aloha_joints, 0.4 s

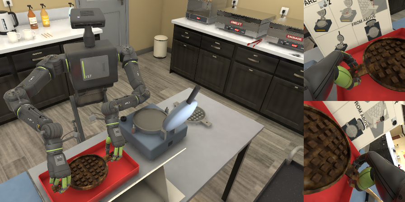R joints 82 42 -85 69 57 -55 14, 677 -325 73, 10 -33 -94, 96 27 0, 31, tips 15 23 124, 23 68 125, 6 69 125, -10 43 56, -22 42 51. L joints 62 -1 -59 72 21 -80 80, 610 -89 68, 9 -32 -94, -96 -28 0, 31, tips 15 -23 124, 24 -70 125, 6 -69 125, -10 -43 56, -22 -42 51. Torso joints 353. Base. Camera 1320 -273 877, -73 40 -56, 45 89 4
[1.091, -0.020, -1.031, 1.253, 0.364, -1.397, 1.397, 0.32, 0.015, -0.023, 0.124, 0.024, -0.070, 0.125, 0.006, -0.069, 0.125, -0.010, -0.043, 0.056, -0.022, -0.042, 0.051, 1.432, 0.729, -1.482, 1.200, 0.987, -0.959, 0.239, 0.33, 0.015, 0.023, 0.124, 0.023, 0.068, 0.125, 0.006, 0.069, 0.125, -0.010, 0.043, 0.056, -0.022, 0.042, 0.051, 0.353, 0.000, 0.000, 0.000]

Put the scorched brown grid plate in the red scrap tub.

[1.015, -0.018, -1.059, 1.212, 0.305, -1.304, 1.416, 0.17, 0.017, -0.032, 0.122, 0.023, -0.066, 0.124, 0.006, -0.065, 0.124, -0.010, -0.043, 0.056, -0.022, -0.042, 0.051, 1.347, 0.708, -1.486, 1.162, 0.930, -0.879, 0.274, 0.17, 0.015, 0.031, 0.123, 0.023, 0.064, 0.125, 0.006, 0.065, 0.124, -0.010, 0.043, 0.056, -0.022, 0.042, 0.051, 0.353, 0.000, 0.000, 0.000]
